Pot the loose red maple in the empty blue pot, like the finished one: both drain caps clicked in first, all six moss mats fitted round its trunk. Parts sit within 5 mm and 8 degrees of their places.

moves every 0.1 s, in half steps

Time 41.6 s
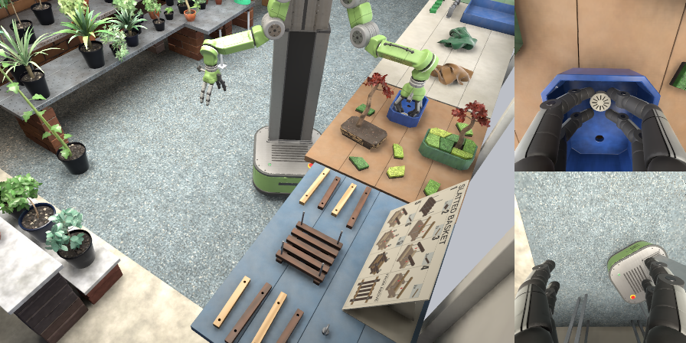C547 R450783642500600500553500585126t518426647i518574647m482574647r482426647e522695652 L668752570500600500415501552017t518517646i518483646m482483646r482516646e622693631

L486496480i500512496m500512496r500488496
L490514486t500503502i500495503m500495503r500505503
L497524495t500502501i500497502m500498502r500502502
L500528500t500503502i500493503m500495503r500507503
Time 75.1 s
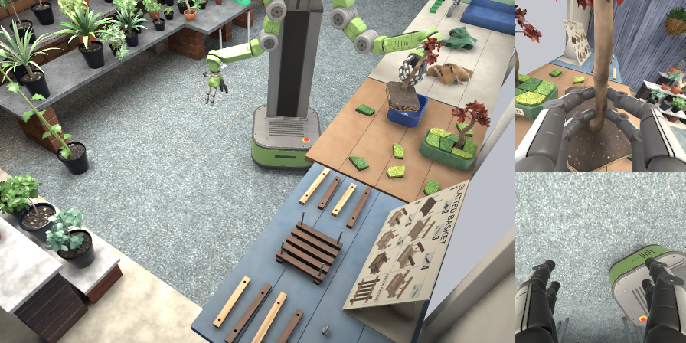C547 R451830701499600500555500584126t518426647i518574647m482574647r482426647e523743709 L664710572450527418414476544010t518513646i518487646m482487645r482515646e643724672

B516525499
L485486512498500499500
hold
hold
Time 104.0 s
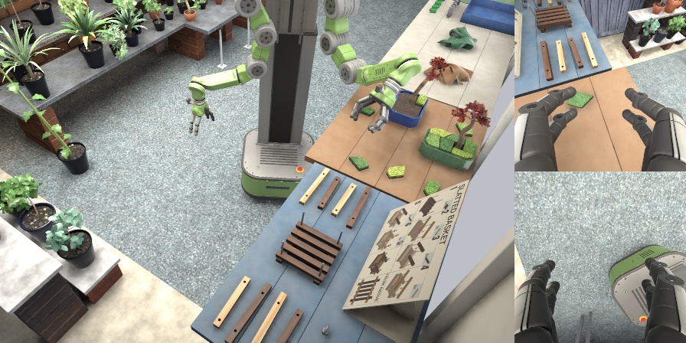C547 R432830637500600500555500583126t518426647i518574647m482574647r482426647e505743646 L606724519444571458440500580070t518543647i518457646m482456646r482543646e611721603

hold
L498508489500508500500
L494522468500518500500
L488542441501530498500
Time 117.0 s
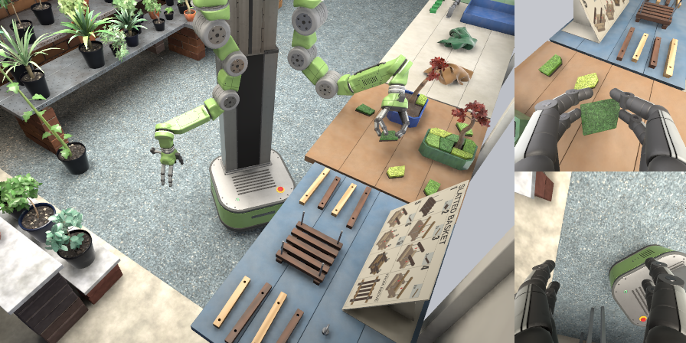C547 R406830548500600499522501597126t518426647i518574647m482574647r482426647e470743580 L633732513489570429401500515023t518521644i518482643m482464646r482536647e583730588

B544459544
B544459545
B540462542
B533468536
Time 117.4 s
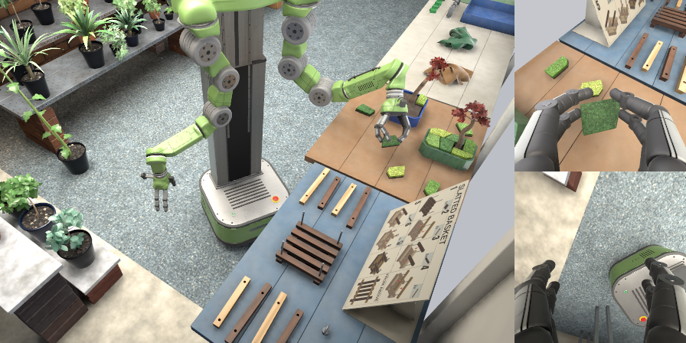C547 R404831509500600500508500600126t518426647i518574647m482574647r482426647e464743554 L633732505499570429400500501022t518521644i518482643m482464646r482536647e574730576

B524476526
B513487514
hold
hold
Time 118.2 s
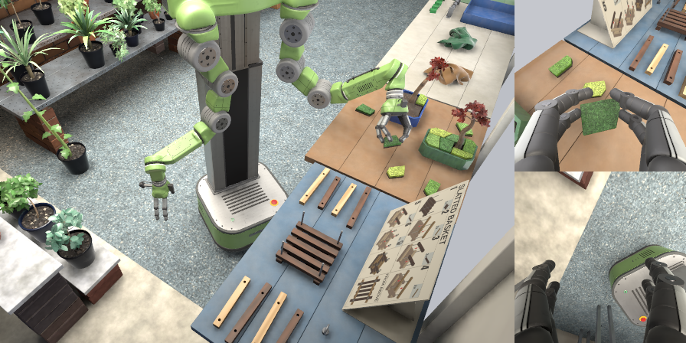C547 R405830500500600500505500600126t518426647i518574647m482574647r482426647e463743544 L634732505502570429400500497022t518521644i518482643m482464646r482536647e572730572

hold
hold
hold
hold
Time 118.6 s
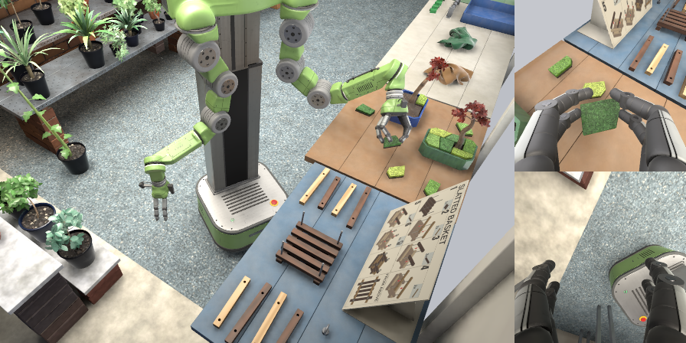C547 R404830500500600500505500600126t518426647i518574647m482574647r482426647e463743544 L634732505502570429400500497022t518521644i518482643m482464646r482536647e572730572

hold
L506498525500494500500m500514498
L516496554500488500500t500503501i500496501m500511498r500489498
L525496589500480500500t500509502i500489502m500506499r500494499
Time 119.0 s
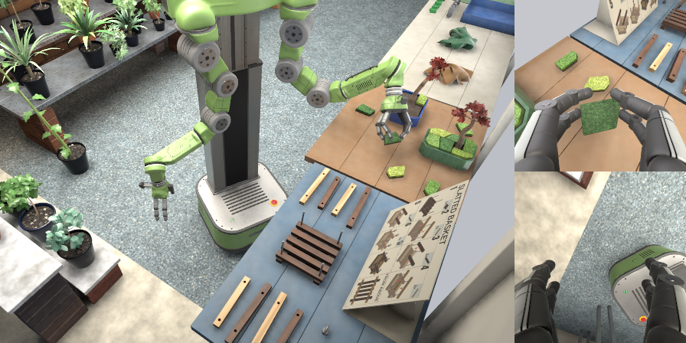C547 R404830500500600500505500600126t518426647i518574647m482574647r482426647e463743544 L636732510505570429400500493024t518521644i518481644m482464646r482536647e571730574

L534494613498476499500t500512502i500485503m500502500r500497500
L538496625500472500500t500510501i500488502r500497500
L540496625500472500500t500505501
L538496625500472500500m500504500
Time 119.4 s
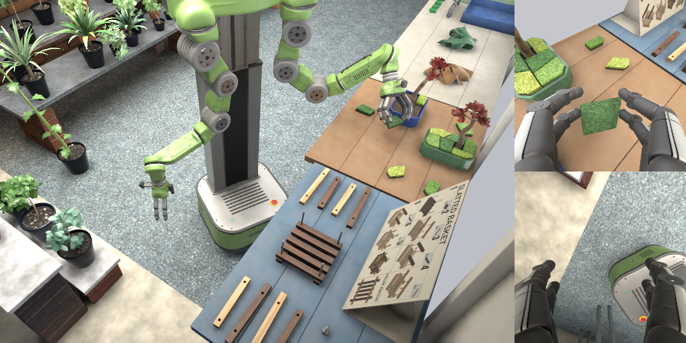C547 R404830500500600500505500600126t518426647i518574647m482574647r482426647e463743544 L645731537520569431404500472051t518534646i518467646m482463646r482537647e568730581

L538496625501472498500m500505500r500495499
L538496625500472500500e506498534
L540496625500470500500m500506500r500494500e512498534
L539496627500470500500r500494500e516494535
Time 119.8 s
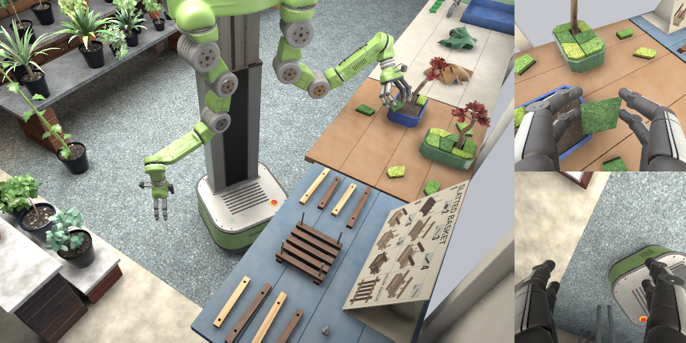C547 R404830500500600500505500600126t518426647i518574647m482574647r482426647e463743544 L653731564534569436412500453051t518534647i518466646m482463647r482537647e569730588

L543496624503470499500m500507500e518492535
Re500498500 L552500608502466501500r500493499e525496532
L561506588502462501500m500508499
L556508553502468501500r500492499
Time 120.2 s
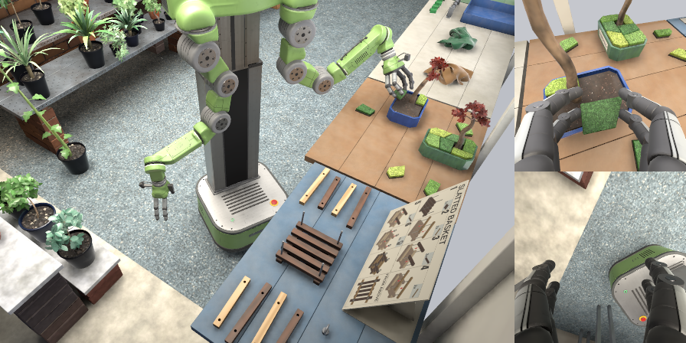C547 R405830500500600500505500600126t518426647i518574647m482574647r482426647e463743544 L665731585547570446425499434051t518534647i518466646m482464647r482536647e574729595

L543508523503476499500
L524504504503486499500m500509499r500491499
Lm500509498
L501498498r500490498
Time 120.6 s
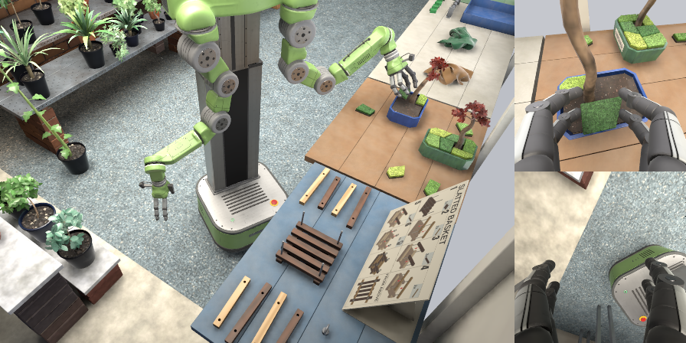C547 R405830500500600500505500600126t518426647i518574647m482574647r482426647e463743544 L670733586551570450431500428051t518534647i518466646m482464647r482536647e576729595

Lm500510498
hold
Lr500489498
Lm500511498
hold
Lm500512498r500488498
hold
L498498499
L496498499m500513498r500487498
hold
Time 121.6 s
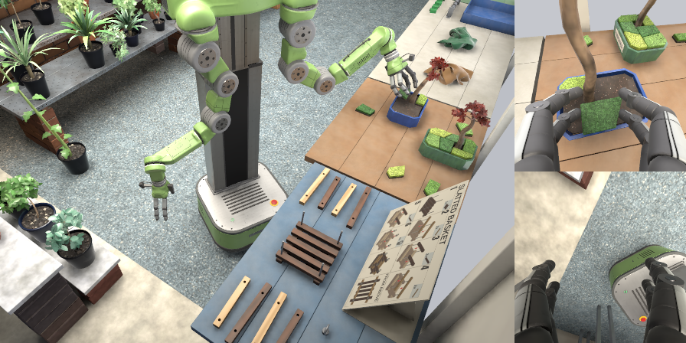C547 R404830500500600500505500600126t518426647i518574647m482574647r482426647e463743544 L670733586552570451431500428051t518534647i518466646m482464647r482536647e576729595

hold
Lm500514497r500486498
hold
L502502501m500515497
L504510499501498503500r500485497
L506516500
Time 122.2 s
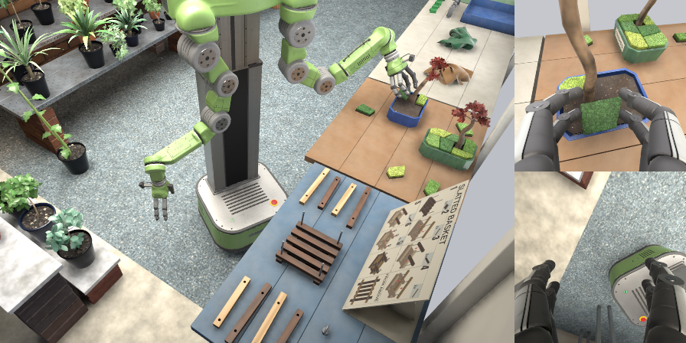C547 R404830500500600500505500600126t518426647i518574647m482574647r482426647e463743544 L670733586552570451431500428051t518534647i518466646m482464647r482536647e576729595

L504518501r500484497
L500518500m500515497
L498518499
L498518499m500516497r500483497
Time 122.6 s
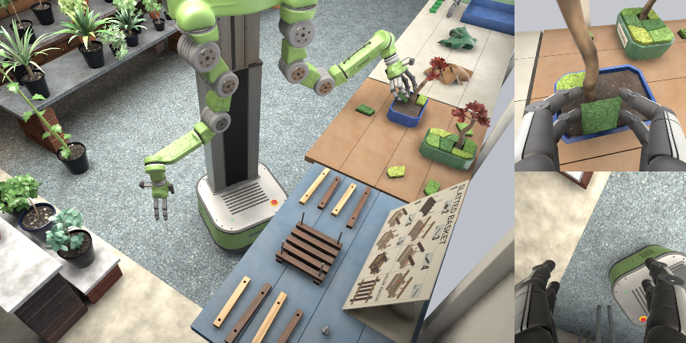C547 R404830500500600500505500600126t518426647i518574647m482574647r482426647e463743544 L671738586551571451431499427051t518534647i518466646m482464646r482536647e575730595

L498514499
L497510501t500506500i500494500m500510498r500489498
Lt500508500i500491500m500507499r500492498
Lt500507500m500505499r500493498
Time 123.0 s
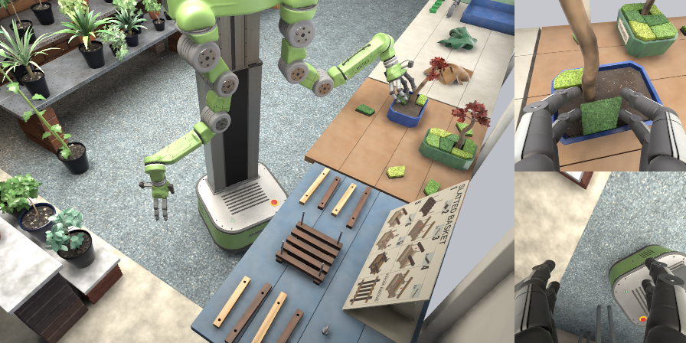C547 R404830500500600500505500600126t518426647i518574647m482574647r482426647e463743544 L671740586551571451431500427057t518537647i518464646m482464646r482536647e574731594

L498498499m500505499r500495499
Lm500504499r500496499
Lm500503499r500497499
Lm500502500r500498500
Lm500501500r500499500
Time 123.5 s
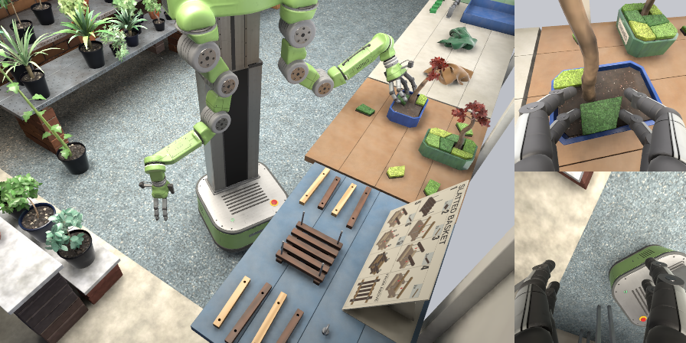C547 R404830500500600500505500600126t518426647i518574647m482574647r482426647e463743544 L671740586551571451432500427068t518542647i518458646m482463646r482537646e574731594

Lm500501500r500500501
Lm500499500r500501500
Lr500501500
Lm500498500r500502500
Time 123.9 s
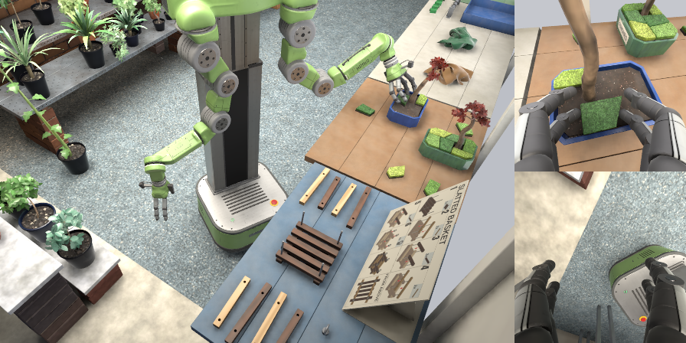C547 R404830500500600500505500600126t518426647i518574647m482574647r482426647e463743544 L671740586551571451432500427068t518542647i518458646m482462646r482538646e574731594

Lm500496500r500504500
hold
hold
L495480503
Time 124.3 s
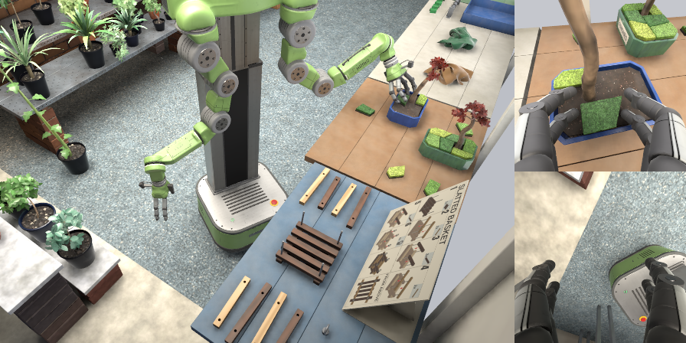C547 R404830500500600500505500600126t518426647i518574647m482574647r482426647e463743544 L671740586551571451432500427068t518542647i518458646m482459646r482541646e574731594

L491458508t500503500i500498500m500497500r500503500
L485436520501492498500t500508500i500492500m500492500r500509500
L478422526499482497500t500508500m500492500
L475406500499474497500
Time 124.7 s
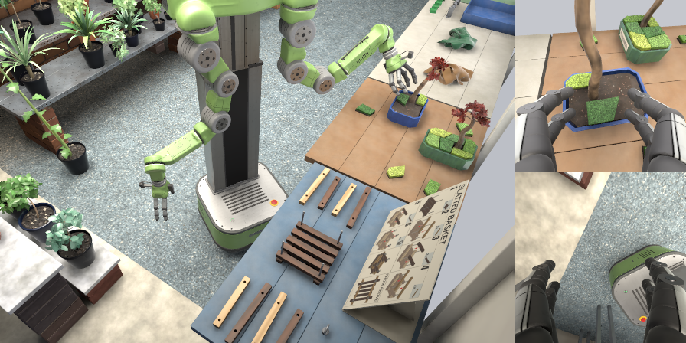C547 R404830500500600500505500600126t518426647i518574647m482574647r482426647e463743544 L669731589554570454434500424077t518547647i518453647m482454646r482547647e574728596

L473394461499472497500e497478478
L474394428501472498500e506476468
L474398413500476500500e515470461
Re498496499 L476402409500478500500e517458457
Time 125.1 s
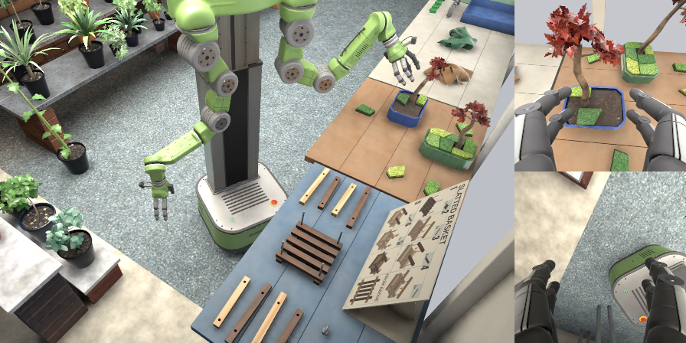C547 R404830500500600500505500600126t518426647i518574647m482574647r482426647e462742544 L663707578563569466452501412084t518550647i518450646m482450646r482550646e575723590

L476402409500478500500
L478404408498476499500
L485410406498474499500
Re500502500 L519446407497468495500e513458430
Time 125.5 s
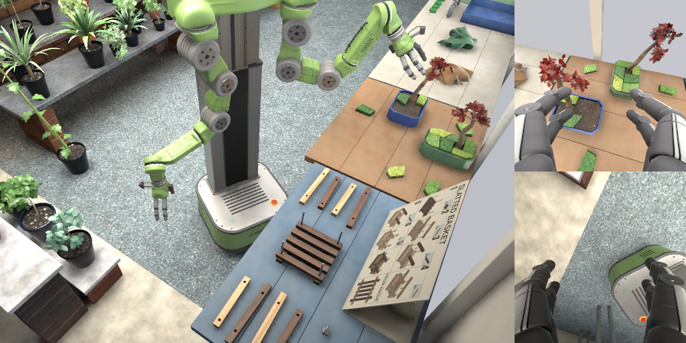C547 R404830500500600500505500600126t518426647i518574647m482574647r482426647e462742544 L659688559568569478469500405084t518550647i518450646m482450646r482550646e579711578

L553490410497462491500
L582536426496462486500
L595564443498464482500
L602580461499468483500
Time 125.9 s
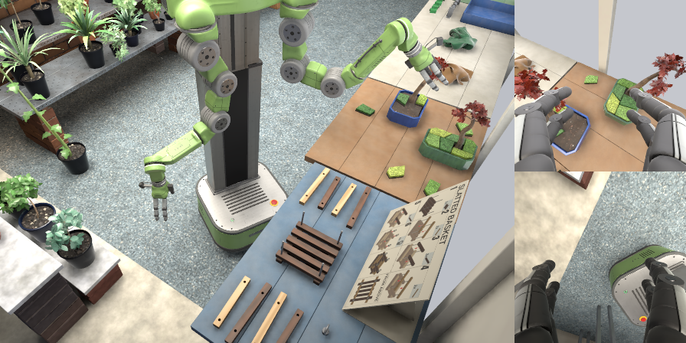C547 R404830500500600500505500600126t518426647i518574647m482574647r482426647e462742544 L674692543577564496495500400084t518550647i518450646m482450646r482550646e583713565

L601582471501470484500
L600586485501478485500
L599590500501486485500
L599592521501494490500
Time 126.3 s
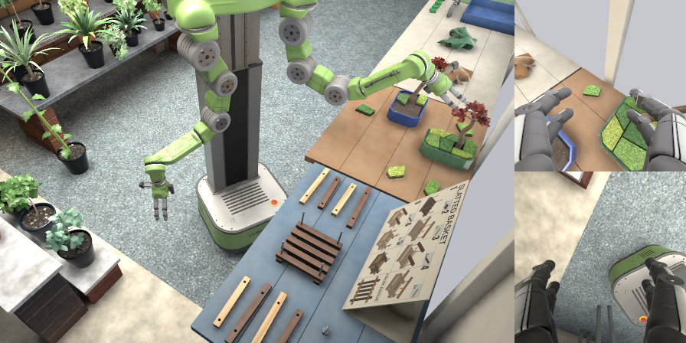C547 R404830500500600500505500600126t518426647i518574647m482574647r482426647e462742544 L696709539582556510512500401084t518551647i518450646m482450646r482550646e587717561

L597592533501498492500
L594594540501502492500
L592594541
L588590540500504494500
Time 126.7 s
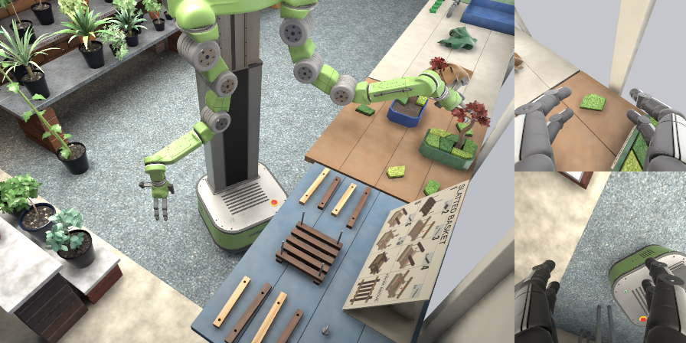C547 R404830500500600500505500600126t518426647i518574647m482574647r482426647e462742544 L715727545584553511513501401084t518551647i518450646m482450646r482550646e594718563

L583582536500504494500
L562564529
L538542524499502496500
L516520516
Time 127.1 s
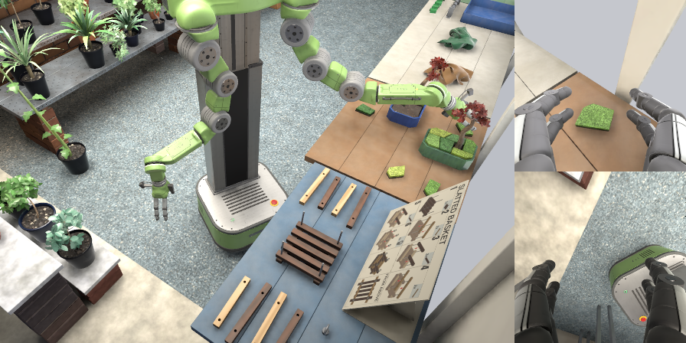C547 R405830500500600500505500600126t518426647i518574647m482574647r482426647e462742544 L729740550586550510511500401084t518551647i518450646m482450646r482550646e601715565

L502508511
hold
hold
hold
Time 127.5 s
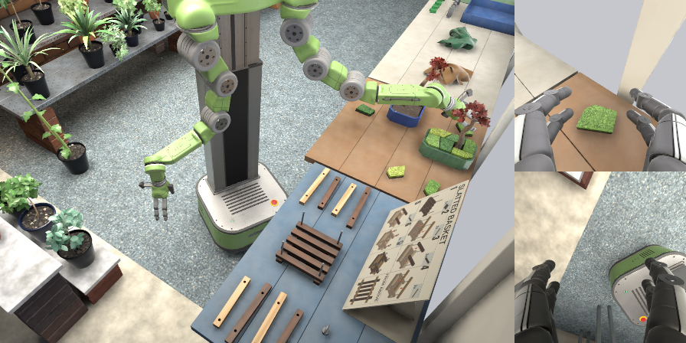C547 R404830500500600500505500600126t518426647i518574647m482574647r482426647e462742544 L730742551586550509510500401084t518551647i518450646m482450646r482550646e601715566

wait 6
L497496501
hold
hold
hold
L499514502
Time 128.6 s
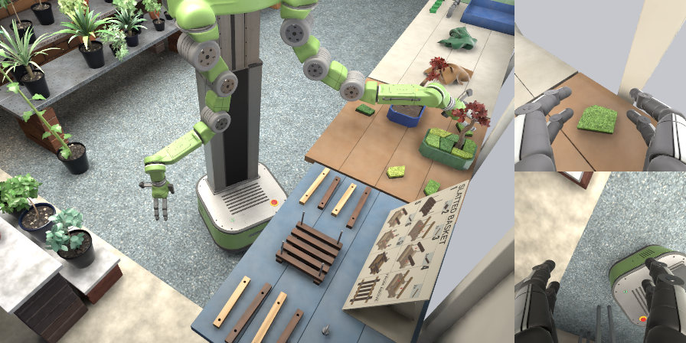C547 R404830500500600500505500600126t518426647i518574647m482574647r482426647e462742544 L730742551586550509511500401084t518551647i518450646m482450646r482550646e601715566

L503530503
L507538504
L509536505
L507534504
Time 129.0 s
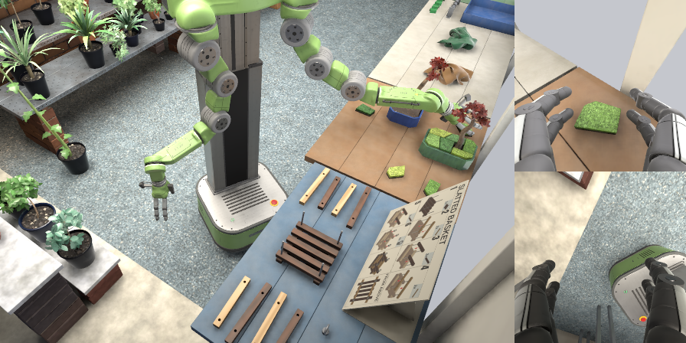C547 R405830500500600500505500600126t518426647i518574647m482574647r482426647e462742544 L732749552586550509511500401084t518551647i518450646m482450646r482550646e603715566

L504524501t500496500i500503500m500504500r500497500
L502512501t500493500i500505500m500506500r500494500
Lt500494500i500505500
Lt500498500i500505500m500506500r500494500
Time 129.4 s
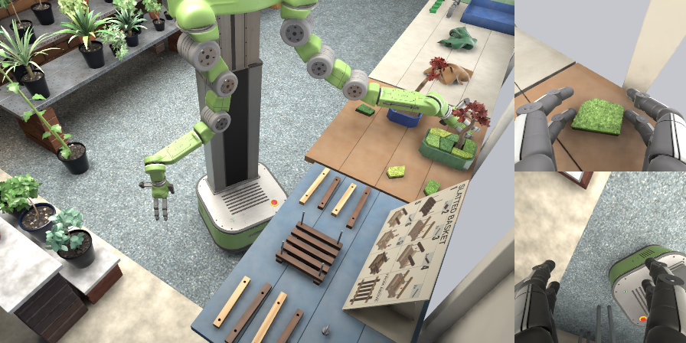C547 R404830500500600500505500600126t518426647i518574647m482574647r482426647e462742544 L733753552586550509511500401074t518545647i518454646m482455646r482546646e604714566

Li500505500r500495500
Lt500499500i500504500
Lt500497500m500500501r500500501
Lt500499500i500502500m500503500r500498500
Lt500496500i500507500m500509500r500492500
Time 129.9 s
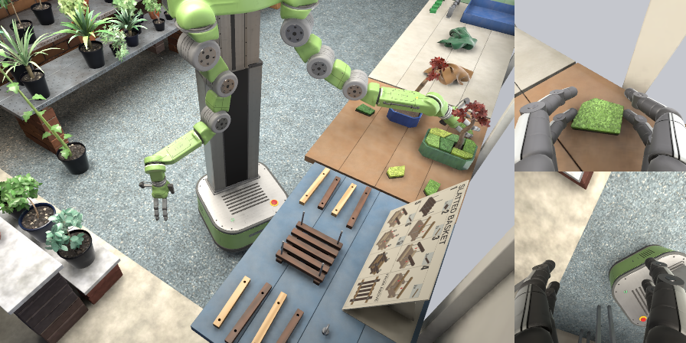C547 R404830500500600500505500600126t518426647i518574647m482574647r482426647e462742544 L733753552586550509511500401067t518543647i518459646m482457647r482544647e604714566

Lt500493499i500512499m500514499r500486499
Lt500492499i500513498m500515498r500484498
Lt500501500i500495500m500501500r500497500
L496494499m500501500
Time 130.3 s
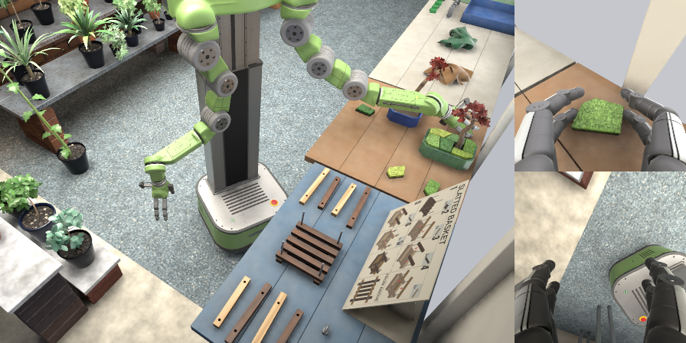C547 R405830500500600500505500600126t518426647i518574647m482574647r482426647e462742544 L733753552586550509511500401056t518538646i518466646m482457647r482543647e604714566

L496478499m500502500r500497500
L492460499r500496500
L471446492499502502500m500504500r500495500
L445440481499506504500
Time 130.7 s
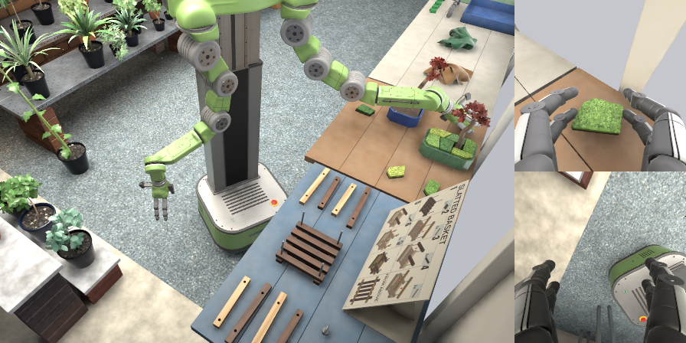C547 R405830500500600500505500600126t518426647i518574647m482574647r482426647e462742544 L729745551586551508509500400064t518540647i518460646m482457647r482543647e602716566

L419438473499510504500m500505500r500494499
L403440467501510504500
L398444465501512504500m500506500r500494499
L396444465501514504500e438534502
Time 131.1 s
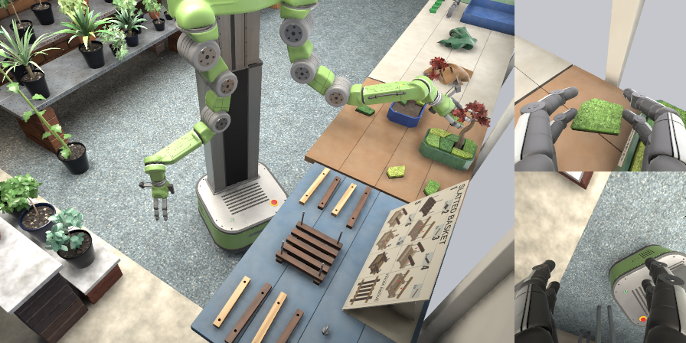C547 R404830500500600500505500600126t518426647i518574647m482574647r482426647e462742544 L712734545585552502502500400064t518540647i518460646m482457647r482542646e588723567

L394452464501524503500m500507500r500493500
L394460464501536503500
L396472465499550502500m500508499
L401482469499560502500
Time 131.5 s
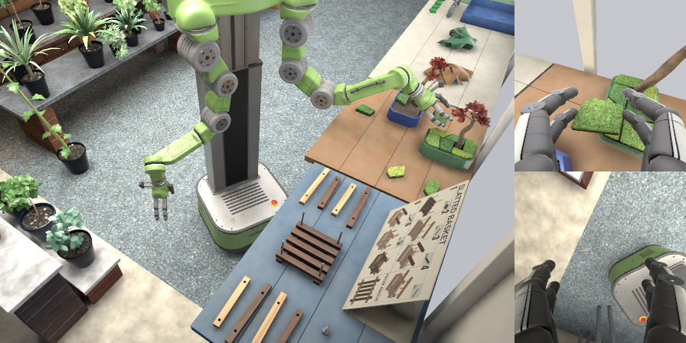C547 R404830500500600500505500600126t518426647i518574647m482574647r482426647e463743544 L688726535581554477473500404064t518540647i518460646m482458647r482543647e575730571

L410492472500566500500m500508499r500492499
L420496473498566499500t500497500i500503500m500503500r500497500
L429498474498562499500t500495500i500505500m500501500r500499500
L438498477498556499500t500495500m500501500
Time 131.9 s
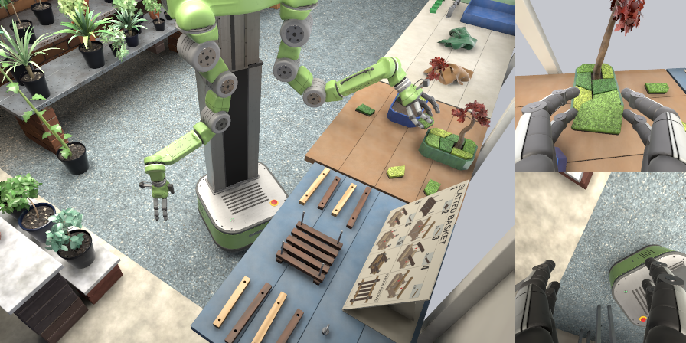C547 R404830500500600500505500600126t518426647i518574647m482574647r482426647e463743544 L671725529564553444434501425058t518537647i518463646m482457646r482544647e567732577

L455498485498542499500t500499500i500501500m500502500r500498500
L471498492497526501500t500497500i500505500m500508500r500492500
L486500497499514502500t500494499i500510499m500513499r500487499
Lt500492498i500512498m500516498r500484498
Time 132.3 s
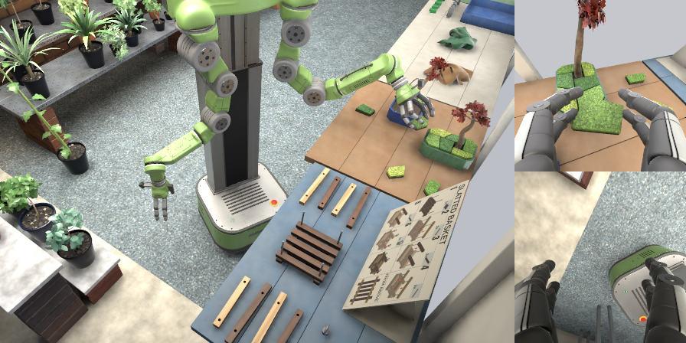C547 R404830500500600500505500600126t518426647i518574647m482574647r482426647e463743544 L665725527554553434422500437046t518532646i518470646m482458647r482543647e567732579

hold
Lr500485498
Lt500505502i500492502m500508500r500491500
Lm500509500r500489500
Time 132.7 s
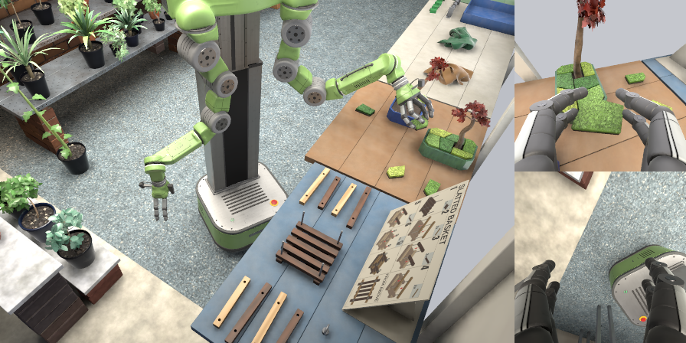C547 R404830500500600500505500600126t518426647i518574647m482574647r482426647e463743544 L666725527553553434422500437043t518531646i518472646m482458647r482543647e567732579

Lm500511500r500487499
Lm500513499r500485499
Lm500515499r500484499
Li500499500m500516499r500483498
Lm500518499r500481498
Lm500519498r500480497
Lm500521498r500479497 B500497500
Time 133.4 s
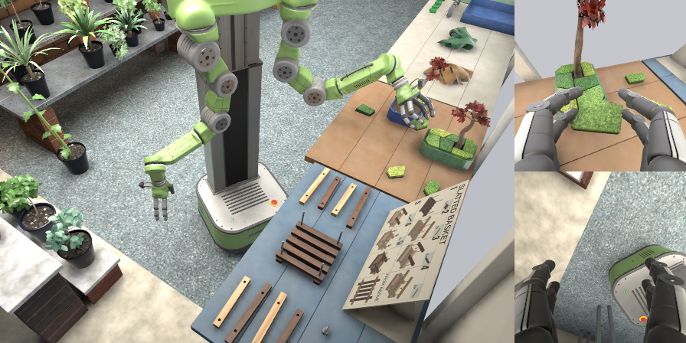C547 R404830500500600500505500600126t518426647i518574647m482574647r482426647e463743544 L666725527553553434422500437050t518533647i518467647m482458647r482542647e567732579

Lm500522497r500477497 B498488500
Lm500523497r500476496 B496475499
Lm500525496r500474495 B494462499
Lm500526495r500473495 B493451499
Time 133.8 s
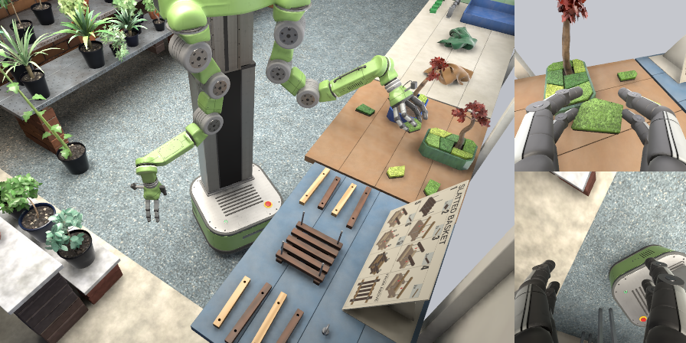C547 R394830497499600500505501600126t518426647i518574647m482574647r482426647e454743541 L655726523553553434422500437050t518533647i518467647m482459647r482541647e558732576

Lm500527495r500472494 B492442499
Lm500529494r500471494 B492437498
Lm500530494r500469493 B491436498
Lm500531493r500468493 B491438499
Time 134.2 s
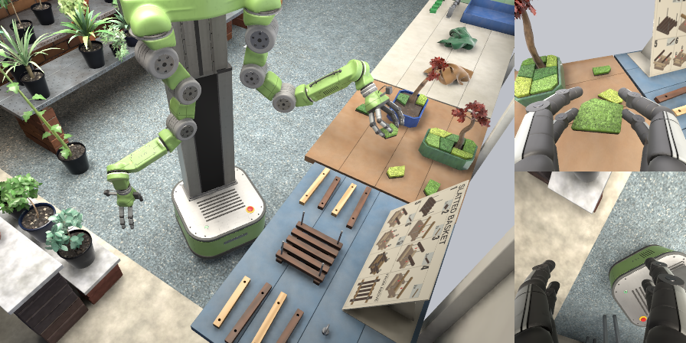C547 R368830488500600500506500600126t518426647i518574647m482574647r482426647e430743533 L629725513553553434422500438050t518533647i518467647m482459647r482541647e534732566

Lm500532493r500467492 B492442499
Lm500533492r500466491 B493449499
Lm500534491r500464491 B494459499
Lm500535491r500463490 B496471500
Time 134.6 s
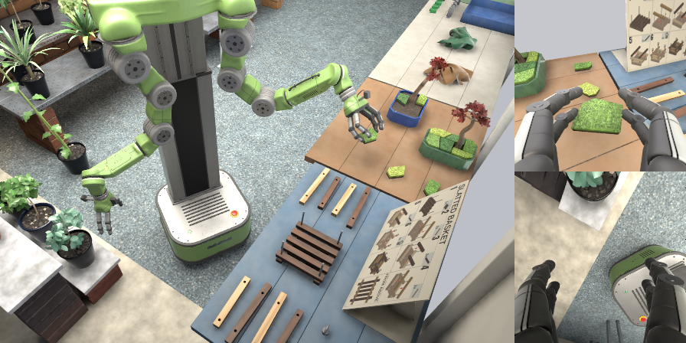C547 R348831481500600500506500600126t518426647i518574647m482574647r482426647e409743526 L609724505553553434422500438051t518533647i518467647m482459647r482541647e513732559

Lm500536490r500462490 B498484500
Lm500537490r500461489
Lm500539489r500460488
Lm500540488r500459487
